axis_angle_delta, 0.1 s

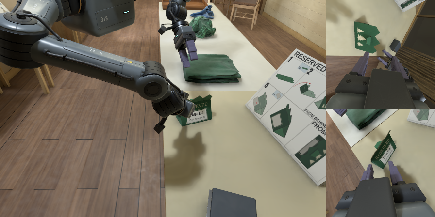R 521 -153 124, -10 76 -65, 99 5 -9, 46. L 454 -1 226, 59 -45 -67, 53 -40 74, 66. Base. Camera 760 -682 580, -41 66 -63, 84 54 2

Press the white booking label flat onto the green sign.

right position: 0.0 0.1 0.0; rotation: 0.45 -0.07 0.89 0.1
left position: -0.2 0.1 0.4; rotation: 0.89 0.36 0.30 0.1
base: 0.0 0.0 0.0
